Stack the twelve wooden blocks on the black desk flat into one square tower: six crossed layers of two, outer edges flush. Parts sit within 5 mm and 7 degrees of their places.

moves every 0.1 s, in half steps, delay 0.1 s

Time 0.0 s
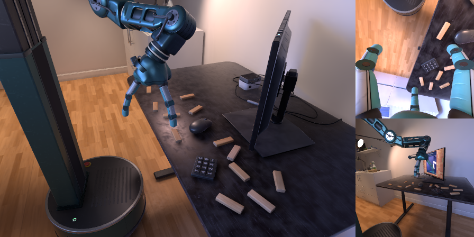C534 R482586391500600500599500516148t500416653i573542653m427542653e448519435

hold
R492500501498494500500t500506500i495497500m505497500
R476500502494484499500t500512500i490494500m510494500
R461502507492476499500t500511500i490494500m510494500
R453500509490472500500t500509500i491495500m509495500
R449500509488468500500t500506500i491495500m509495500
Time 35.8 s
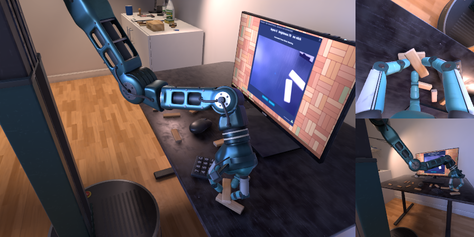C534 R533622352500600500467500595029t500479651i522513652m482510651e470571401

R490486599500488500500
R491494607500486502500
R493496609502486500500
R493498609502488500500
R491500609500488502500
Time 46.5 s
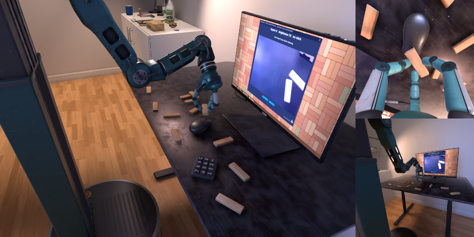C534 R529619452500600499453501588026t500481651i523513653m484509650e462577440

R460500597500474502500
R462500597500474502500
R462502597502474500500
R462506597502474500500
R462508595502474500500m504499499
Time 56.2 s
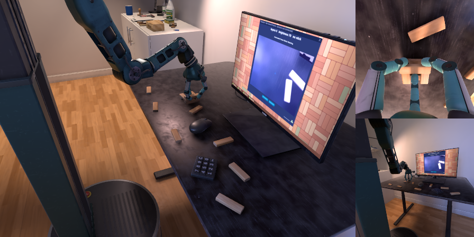C534 R518627492501600500401501510041t500473652i523513651m472516653e453578448

R500496498t500498500
R501472492
R503448480500504500500t500499500
R505448448500512500500
R509462415498520502500
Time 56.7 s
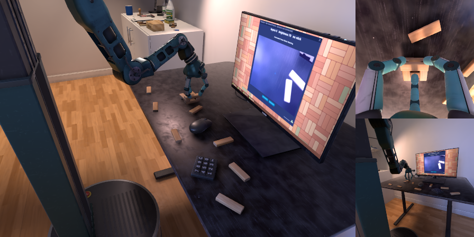C534 R518621490501600500401501511046t500469652i527516652m472516652e454578447

R512476399498522502500
R511486395500522500500
R511494393500522500500
R511496395498522500500
R511498395498522500500
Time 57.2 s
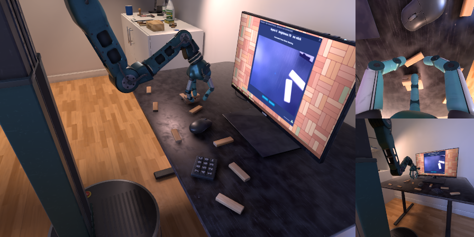C534 R521615464500600501405500531046t500469652i527516652m472516652e451581437

R511498395498522500500
R511498395498522500500
R511498395498522500500
R511498393498524500500
R511496395498522500500
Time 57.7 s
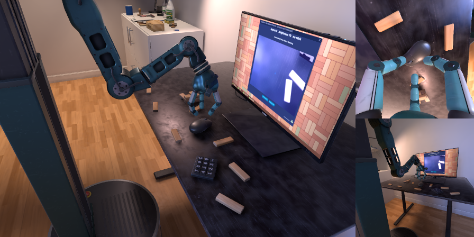C534 R524614435500600500413500550046t500469652i527516652m472516652e450583429

R511496395500522500500
R511498395500522500500
R511498395498522498500
R513496395498522498500
R511496395498522500500
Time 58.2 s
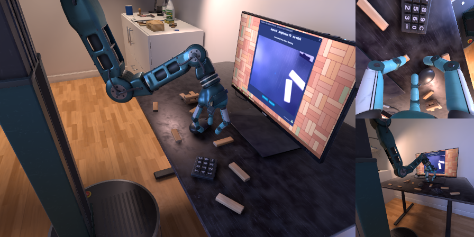C534 R527613405500600501426500567046t500469652i527516652m472516652e453582422

R511498395498522500500
R511498395498522500500
R511496395498522500500
R511496395498522500500
R511500395498522500500
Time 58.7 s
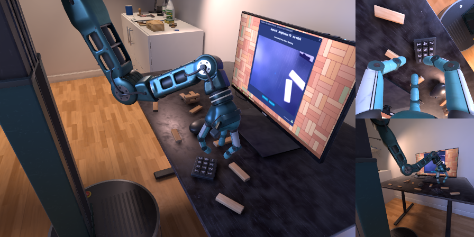C534 R530613376500600501442499581046t500469652i527516652m472516652e462578412

R512502397498522498500
R510506401498522498500
R507516421498518500500
R505522448498514500500
R504514474
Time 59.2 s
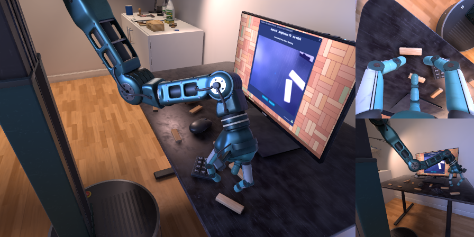C534 R532614350500600501459499591046t500469652i527516652m472516652e470571399

R501504492
hold
hold
R500526502t500497500i503502500m498501500
R500554500
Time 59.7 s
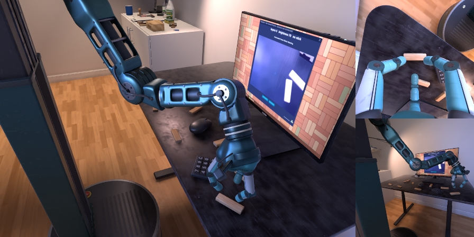C534 R533616346500600500462500592046t500469652i527516652m472516652e471570397

R500566500m498501500
R500560500
R500548502
R500534502
R500516500
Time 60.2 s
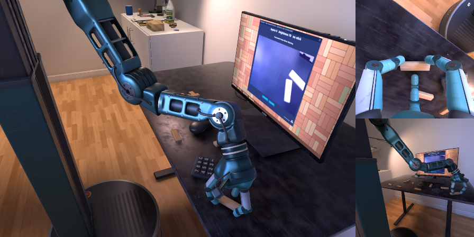C534 R533631346500600500462500592052t500466652i530517652m470517653e470570398

hold
hold
Rt500505500i496498500m504497500
Rt500511500i491495500m509495500
Rt500512500i490494500m510494500
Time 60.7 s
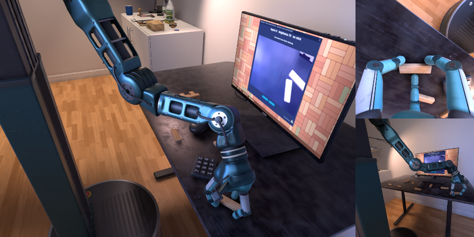C534 R533633346500600500462500592048t500468652i528516652m472516652e470570398

Rt500501500i499499500m501499500
Rt500504498i495497498m506497498
Rt500506498i493496497m509495497
R498486502t500507498i492495497
R498454506500496500500t500504499
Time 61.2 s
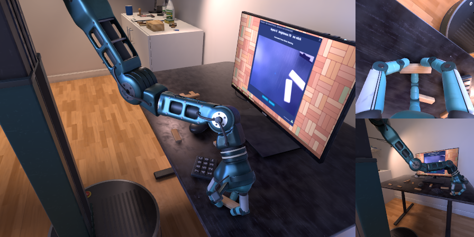C534 R533633346500600500462500592030t500478651i520511651m478513652e470570398

R498430524500492500500i497498499m509495496
R493428555500486500500
R489442581500480500500i497499499
R486462599500478502500i497499499
R487482607502478502500i497499499
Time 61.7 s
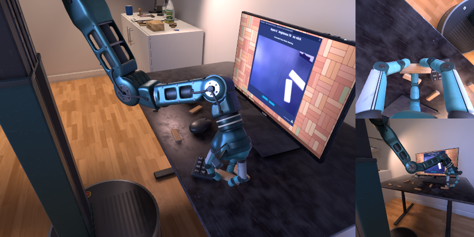C534 R531617359501600499451501587029t500479651i518511651m478513652e466574404

R487494609502480500500i497500499
R487498609502480500500i497500499
R487500609502480502500i497500499
R485500611502478502500i497500499
R485500609500478500500i497500499
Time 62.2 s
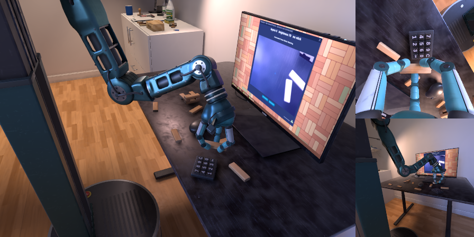C534 R527615389500600499435501576029t500479651i518511651m478513652e456581416

R487502607500480500500i497501499
R487502609502480502500i497501499
R487500609502480502500i497501499
R485500609502480500500i497501499
R485500607502480500500i497501500m509494496
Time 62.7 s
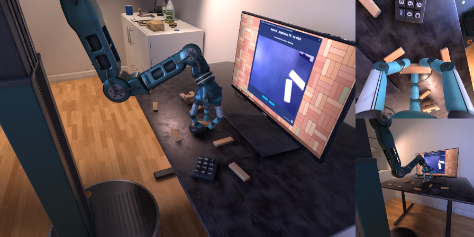C534 R523615419500600499421501562029t500479651i519511650m478513652e449583425

R485500607502478502500i497501500m509494496
R487500609502478502500i497501500
R489500609502480500500i496501499
R487502607502480500500i497502499
R487500607502480500500i497502499
